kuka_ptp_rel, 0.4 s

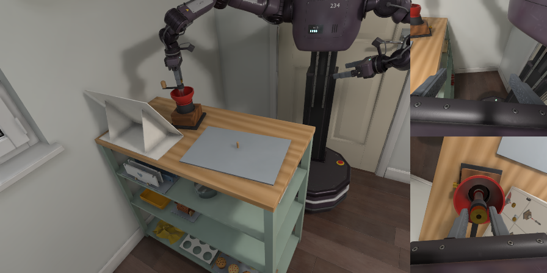R joints -51 134 21 52 -75 44 154, 518 -572 1112, 0 0 -100, 93 37 0, 36. L joints 9 67 -14 128 -69 42 -147, 289 103 1088, -31 -88 -36, -95 33 0, 110. Torso joints 794. Base. Camera 1443 98 1574, -69 -44 -58, -44 89 -15

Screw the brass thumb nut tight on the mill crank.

R: PTP_REL {A1 1.88, A2 1.53, A3 -5.40, A4 2.48, A5 4.80, A6 3.26, A7 -10.17}
L: PTP_REL {A1 -0.04, A2 0.02, A3 -0.01, A4 -0.03, A5 0.00, A6 0.01, A7 -0.07}
